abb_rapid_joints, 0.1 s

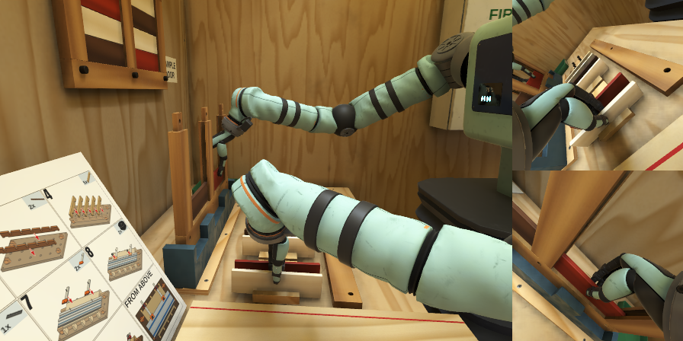R joints 52 32 -27 72 60 -87 52, 633 -221 145, -5 3 -100, 100 2 -5, 4, tips 12 30 105, 18 47 105, 3 47 104. L joints 37 28 -32 84 99 -91 -29, 462 98 47, 0 0 -100, 1 100 0, 4, tips 13 -32 105, 18 -49 106, 4 -48 104. Torso joints 316. Base. Camera 451 593 353, 9 -97 -24, -100 -9 -1
T_ROB_R: MoveAbsJ [51.9,32.5,-26.7,72.3,60.2,-87.0,52.1], vmax, fine, tool0;
T_ROB_R: g_MoveTo 3.9;
T_ROB_R: Set_thumb [12.3,30.2,105.0];
T_ROB_R: Set_index [18.3,46.9,105.1];
T_ROB_R: Set_middle [3.0,46.5,104.1];
T_ROB_L: MoveAbsJ [37.1,28.0,-31.5,83.8,98.7,-91.4,-29.5], vmax, fine, tool0;
T_ROB_L: g_MoveTo 3.6;
T_ROB_L: Set_thumb [12.6,-32.1,104.8];
T_ROB_L: Set_index [18.5,-48.5,105.7];
T_ROB_L: Set_middle [3.6,-48.0,104.4];
Set_torso [315.7];
Set_base [0.0,0.0,0.0];

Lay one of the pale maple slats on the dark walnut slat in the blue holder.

T_ROB_R: MoveAbsJ [51.9,32.5,-26.7,72.3,60.1,-86.9,52.1], vmax, fine, tool0;
T_ROB_R: g_MoveTo 3.5;
T_ROB_R: Set_thumb [12.3,30.2,104.0];
T_ROB_R: Set_index [18.3,47.9,105.1];
T_ROB_R: Set_middle [3.0,47.5,104.1];
T_ROB_L: MoveAbsJ [38.5,29.4,-30.7,87.3,101.0,-94.5,-24.7], vmax, fine, tool0;
T_ROB_L: g_MoveTo 0.0;
T_ROB_L: Set_thumb [12.2,-42.8,101.0];
T_ROB_L: Set_index [18.1,-44.1,104.3];
T_ROB_L: Set_middle [4.0,-42.9,102.1];
Set_base [0.1,0.0,0.0];
